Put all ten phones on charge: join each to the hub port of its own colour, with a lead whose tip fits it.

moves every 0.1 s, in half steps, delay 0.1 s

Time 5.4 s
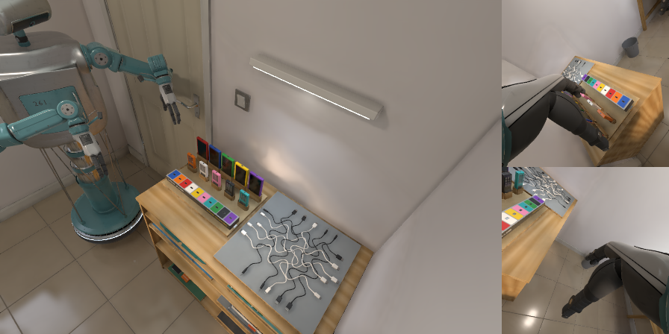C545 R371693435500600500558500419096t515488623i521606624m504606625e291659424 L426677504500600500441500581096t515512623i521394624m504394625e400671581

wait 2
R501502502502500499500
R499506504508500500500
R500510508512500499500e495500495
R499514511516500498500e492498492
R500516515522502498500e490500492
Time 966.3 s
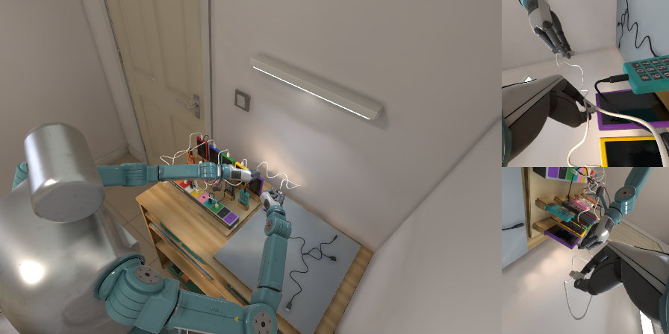C545 R550698417560528575422500563003t516534625i516558625m507545563e523686298 L527710453563541565423537552000t508459623i515441626m507455563e408692423

L496516507501488503500
hold
hold
L496516507499496502500
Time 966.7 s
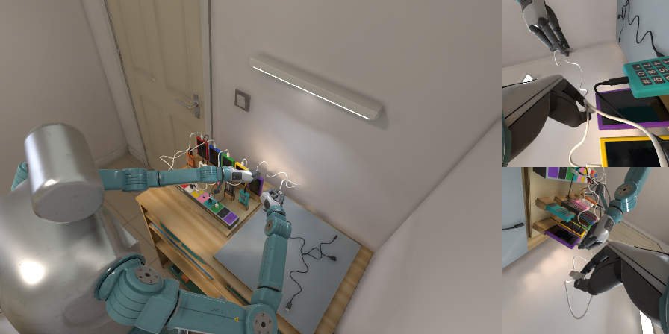C545 R550698416560528575422500563003t516534625i516558625m507545563e523686298 L527710453560540569420537548000t508459623i515440626m507455563e408696419

hold
hold
hold
L497516508498502503500t510478491i506530487
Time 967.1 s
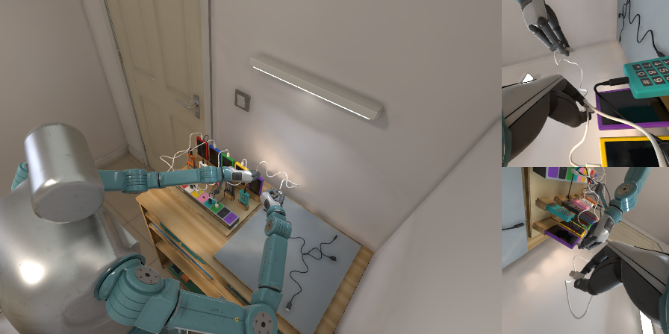C545 R550698417560528575422500563003t516534625i516558625m507545563e523686298 L527710453560540570420537547000t508459623i515440626m507455563e409697418

L497518508498506503500
L494518508499510504500
L493518510499512504500i506530486
L496520509498504503500t510478491
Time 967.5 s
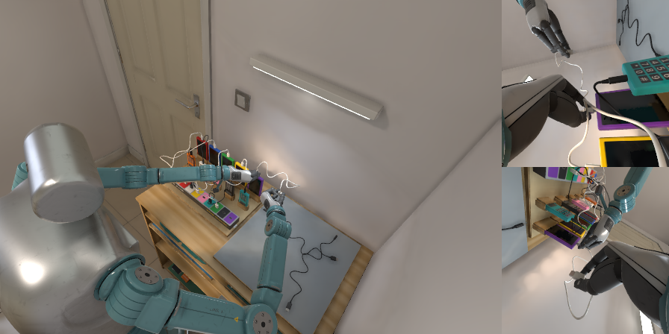C545 R550698417560528575422500563003t516534625i516558625m507545563e523686298 L527710453564540566423537552000t508459622i515440627m507455563e408694422

L496520509498496503500e500502500
Le499504497
hold
hold
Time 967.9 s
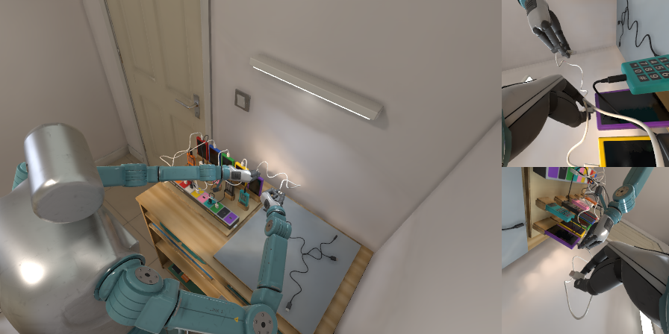C545 R550698417560528575422500563003t516534625i516558625m507545563e523686298 L527711453564541565423537552000t507459622i515440627m507455563e407693423

hold
hold
L496518507501504503500
L494516508501510503500
L495516511498512503500
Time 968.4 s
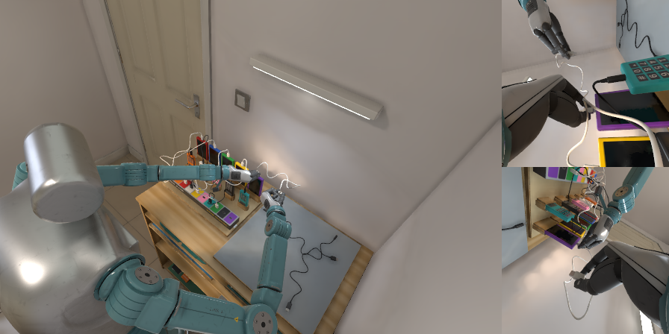C545 R550698416560528575422500563003t516534625i516558625m507545563e523686298 L527711452566540564425537555000t507458622i515440627m507455563e407692424

L494516513498512503500
L495516511501512503500
L495516511501512503500
L495514511
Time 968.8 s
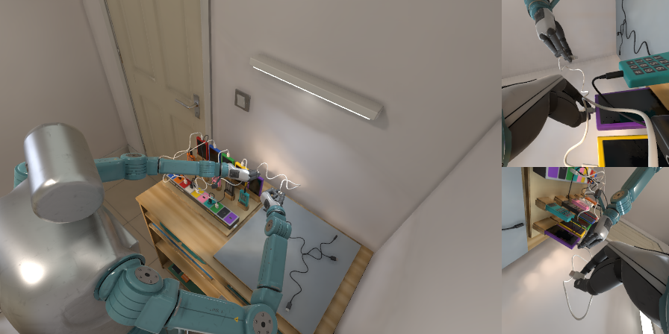C545 R550698417560528575422500563003t516534625i516558625m507545563e523686298 L527711453572540557431537562000t507458622i515440627m507455563e407686429

hold
hold
hold
hold
L496516507497494501500
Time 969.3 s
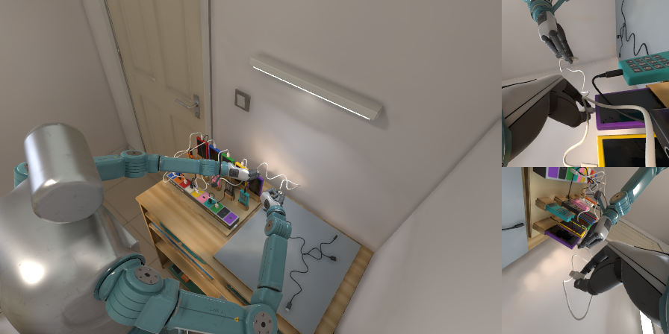C545 R550698417560528575422500563003t516534625i516558625m507545563e523686298 L527711453573540555432537563000t507458622i515440627m507455563e407684430

L496516507494488498500
L496516507493484496500
L494518508493484496500
L493520510495486497500
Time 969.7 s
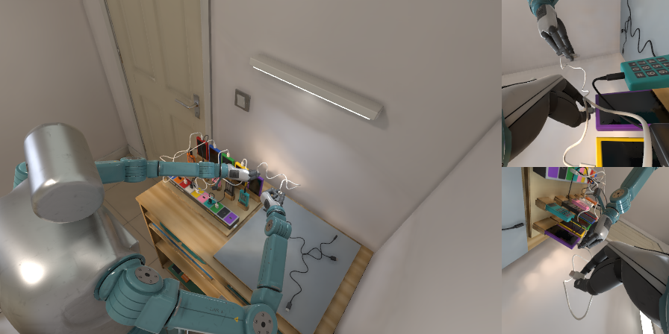C545 R550698417560528575422500563003t516534625i516558625m507545563e523686298 L527711453570539559429542556000t507458622i515440627m507455563e406691426

L493522510496490499500
L493522510497494501500
hold
hold
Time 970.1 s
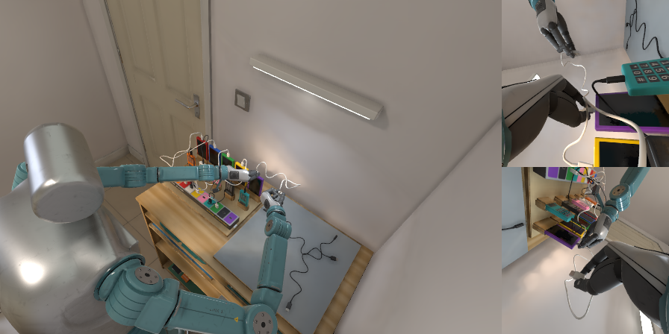C545 R550698416560528575422500563003t516534625i516558625m507545563e523686298 L527711453569538561428545553000t507458622i515440627m507455563e406694423

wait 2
L495520511498496503500
L495522511496494502500
L495524511496498499500
L494524513496504499500
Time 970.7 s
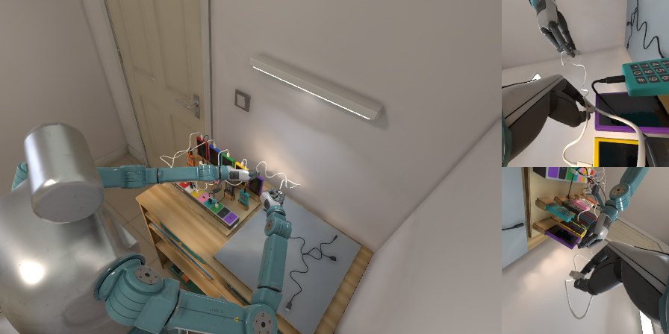C545 R550698416560528575422500563003t516534625i516558625m507545563e523686298 L527711453569538562428546552000t507458622i515440627m507455563e407695422

L493524514496502499500
L493524514496496502500
L493524510498494503500
hold
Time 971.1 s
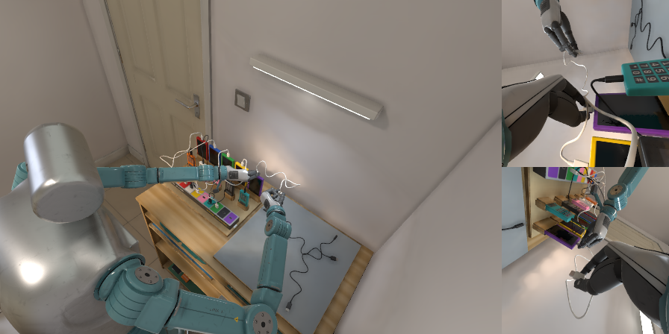C545 R550698416560528575422500563003t516534625i516558625m507545563e523686298 L527712453571538560430549552000t506457622i515439627m507455563e406695422

hold
hold
hold
L495524511499500504500
L494524513499504504500
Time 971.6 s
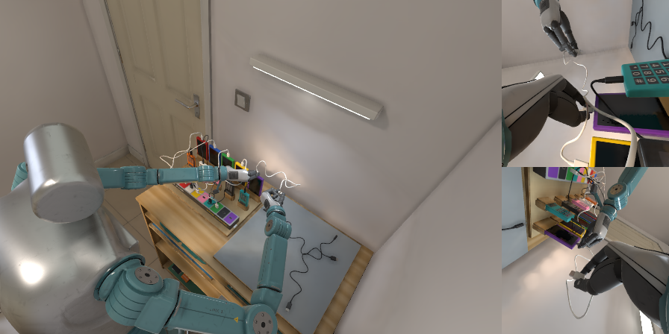C545 R550698416560528575422500563003t516534625i516558625m507545563e523686298 L527712453571537560431550552000t506457622i515439627m507455563e407695422

L495524514497506505500
L495524514497504505500
L494526513499502504500
L494526513499502504500
